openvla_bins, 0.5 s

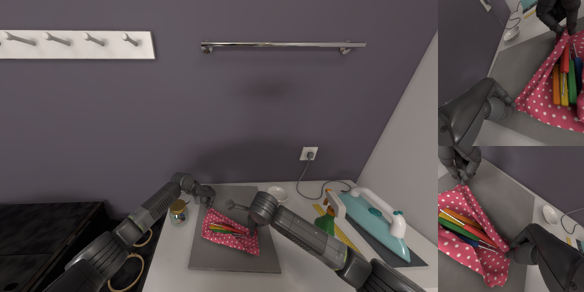R 131 343 583, -4 97 26, 22 -24 94, 0, tips 15 41 126, 17 54 126, 6 45 62, -10 43 56, -22 41 51. L -51 296 712, 0 90 45, -83 25 -49, 0, tips 11 -43 124, 17 -50 125, 6 -45 63, -10 -43 56, -22 -42 51. Base. Camera 821, 0 -90 -45

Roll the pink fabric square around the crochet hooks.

128 128 128 128 128 128 36 127 98 132 125 158 135 128 127 136 128 126 133 128 127 133 128 128 128 128 128 128 0 128 128 128 128 128 128 128 128 128 128 128 128 128 128 128 128 128 128
